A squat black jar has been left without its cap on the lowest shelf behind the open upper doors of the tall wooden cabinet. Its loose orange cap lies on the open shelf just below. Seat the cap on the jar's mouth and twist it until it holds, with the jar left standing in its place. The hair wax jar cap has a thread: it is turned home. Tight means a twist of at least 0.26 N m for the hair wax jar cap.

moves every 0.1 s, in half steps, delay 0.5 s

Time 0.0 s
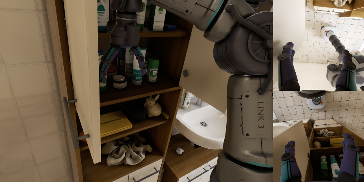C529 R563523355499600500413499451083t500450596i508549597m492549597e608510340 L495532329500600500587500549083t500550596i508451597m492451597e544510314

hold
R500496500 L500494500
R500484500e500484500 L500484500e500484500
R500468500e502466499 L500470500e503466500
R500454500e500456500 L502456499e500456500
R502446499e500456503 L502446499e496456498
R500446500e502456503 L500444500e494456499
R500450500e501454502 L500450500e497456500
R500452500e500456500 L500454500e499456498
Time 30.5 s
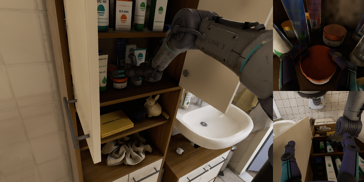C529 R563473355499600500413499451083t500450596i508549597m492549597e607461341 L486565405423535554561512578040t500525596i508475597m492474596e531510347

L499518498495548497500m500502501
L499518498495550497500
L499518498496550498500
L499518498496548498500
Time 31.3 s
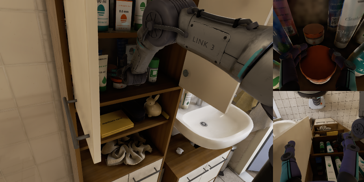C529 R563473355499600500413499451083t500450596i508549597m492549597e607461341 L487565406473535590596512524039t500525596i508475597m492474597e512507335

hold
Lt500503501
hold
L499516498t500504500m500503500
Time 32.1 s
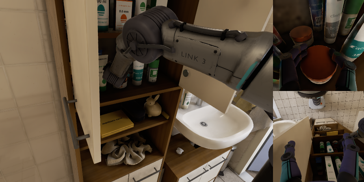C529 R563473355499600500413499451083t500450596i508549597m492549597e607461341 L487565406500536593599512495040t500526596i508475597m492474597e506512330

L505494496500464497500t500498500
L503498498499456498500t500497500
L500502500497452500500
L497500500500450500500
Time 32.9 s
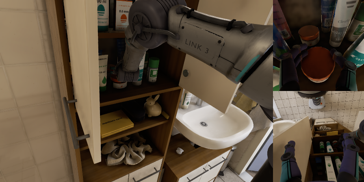C529 R563473355499600500413499451083t500450596i508549597m492549597e607461341 L487563405471538588596510527040t500527596i508475597m492476597e512504334

L499500498500450500500
L500502500500454500500
L502514499502468499500
L500524497502484499500e495532504
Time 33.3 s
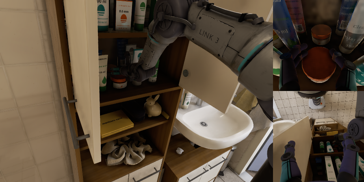C529 R563473355499600500413499451083t500450596i508549597m492549597e607461341 L486563405441538572579511560040t500526596i508475597m492475597e524503343

L498528497500492500500
L498530497499498498500
L500532497499510496500
L500530497499520493500
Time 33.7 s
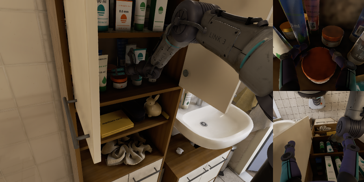C529 R563473355499600500413499451083t500450596i508549597m492549597e607461341 L486564405422537551558510581040t500526596i508475597m492475597e533508347

L498530497498532494500
L498530497497542492500t500502500
L498530497495548491500
L498530497495548491500t500503500m500502501
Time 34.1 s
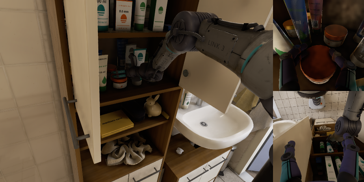C529 R564473355499600500413499451083t500450596i508549597m492549597e608460340 L486565405421534551557512581039t500525596i508475597m492474596e531511347

L499530496495548494500
L499530496495548494500t500504500m500503502
L498530497494550492500
L499530498492550493500t500505500m500504502
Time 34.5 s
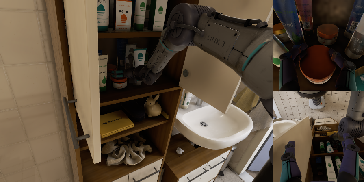C529 R564473355499600500413499451083t500450596i508549597m492549597e608460340 L487565406438534570577512563039t500524596i508475597m492473596e527507344

L500530500493550495500
L500530500493548495500t500506500m500506502
L499530498493538495500t500507501m500507502
L499530498493528495500t500508501m500509501
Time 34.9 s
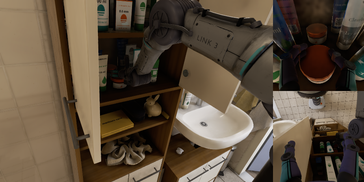C529 R564473354499600500413499451083t500450596i508549597m492549597e608460340 L487565405465534587594512533039t500524596i508475597m492472596e515507338

L502530499493518495500m500509501
L502530499492508496500t500508501m500510501
Lm500511501
Lt500509500
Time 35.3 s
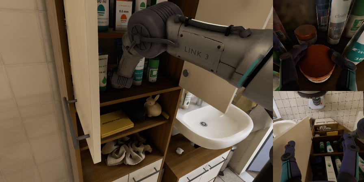C529 R563473354499600500413499451083t500450596i508549597m492549597e608460341 L487565405493535594599512503040t500524595i508475597m492471597e507511331

L503528500t500511500i500498500m500509500
L503508500t500516499i500494500m500506500
L503488498493500495500t500521498i500491500m500501501
L506482495498490497500t500525497i500489500m500496501
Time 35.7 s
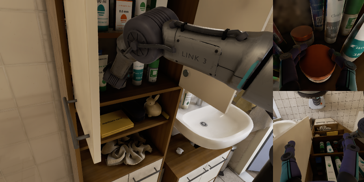C529 R563473354499600500413499451083t500450596i508549597m492549597e608460341 L487565405499535594599512496040t500524596i508475597m492471597e507512331

L510482487499476498500t500513499i500488500m500488500e507460499
L519484470498464497500t500505501i500488500m500483499e519448508
L524482453496458498500t500502502i500488500m500483499e531434511
L530484435493462498500i500491500m500487499e535430506
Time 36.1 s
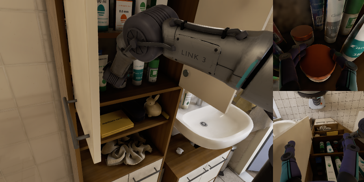C529 R563473355499600500413499451083t500450596i508549597m492549597e608460341 L487565405499537593599511496052t500536596i508470597m492473597e506510330

L538486422492468493500e533434497
L543484415491472492500i500498500
L542484418492474493500
L538488432493480495500
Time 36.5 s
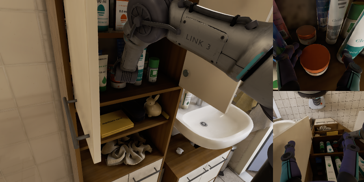C529 R563473355499600500413499451083t500450596i508549597m492549597e608460340 L490561400479538590598509519080t500549595i508456597m492458598e510499331

L529492449495486497500
L515496473498492497500
hold
hold
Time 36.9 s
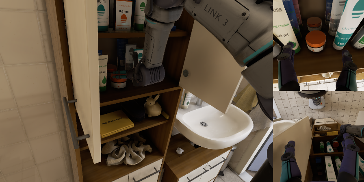C529 R563473355499600500413499451083t500450596i508549597m492549597e607460341 L498557383462544581592507539083t500550596i508451597m492451597e517486330

hold
hold
hold
hold
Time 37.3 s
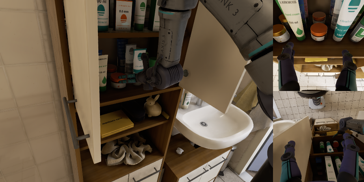C529 R563473355499600500413499451083t500450596i508549597m492549597e608460341 L502556376457547577589506545083t500550596i508451597m492451597e519482329

hold
hold
hold
hold
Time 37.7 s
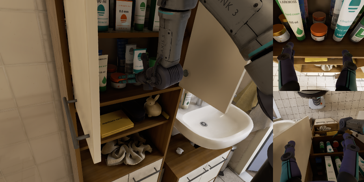C529 R563473355499600500413499451083t500450596i508549597m492549597e608460341 L502556376457547577589506545083t500550596i508451597m492451597e519482329

hold
hold
hold
hold
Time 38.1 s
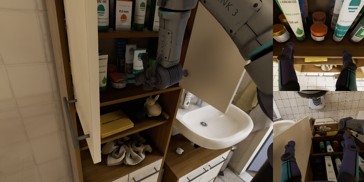C529 R563473355499600500413499451083t500450596i508549597m492549597e608460341 L502556376457547577589506545083t500550596i508451597m492451597e519482329

hold
hold
hold
hold
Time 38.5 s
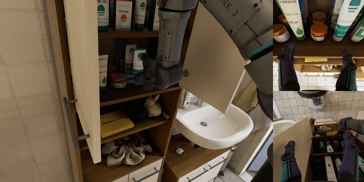C529 R563473355499600500413499451083t500450596i508549597m492549597e608460341 L502557376457547577589506545083t500550596i508451597m492451597e519482329

hold
hold
hold
hold
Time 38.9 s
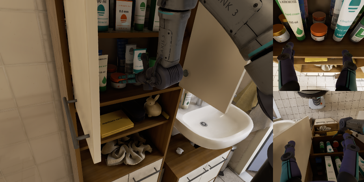C529 R563473355499600500413499451083t500450596i508549597m492549597e608460341 L502557376457547577589506545083t500550596i508451597m492451597e519482329

done
